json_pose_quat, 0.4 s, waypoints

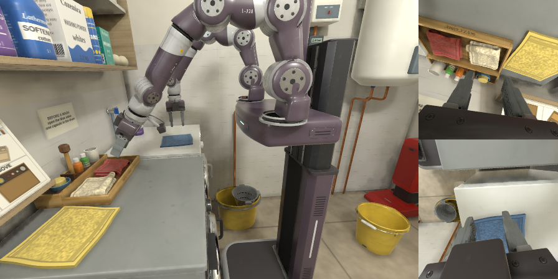R 430 -276 161, 0 0 -100, 99 14 0, 48. L 573 118 191, 58 -12 -81, 3 99 -13, 49. Base. Camera 289 707 416, -2 -94 -34, -100 4 -4
{"right": {"position": [0.430, -0.276, 0.161], "rotation": [0.001, -0.656, -0.755, 0.001], "gripper": 0.048}, "left": {"position": [0.573, 0.118, 0.191], "rotation": [0.305, -0.005, 0.950, -0.064], "gripper": 0.049}, "base": [0.000, 0.000, 0.000]}

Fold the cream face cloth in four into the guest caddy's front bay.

{"done": true}
